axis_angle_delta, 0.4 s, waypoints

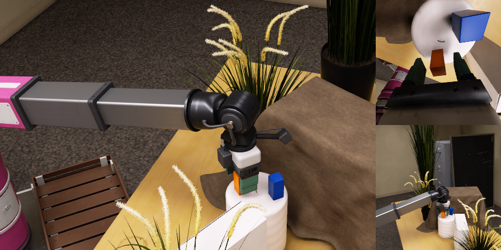R 589 -703 948, 0 0 -100, 3 -100 0, 62. Camera 218 -1568 1859, 22 75 -62, 93 -35 -8

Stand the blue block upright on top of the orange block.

position: 3.0 -2.2 4.1; rotation: 0.04 -0.03 -1.00 1.0
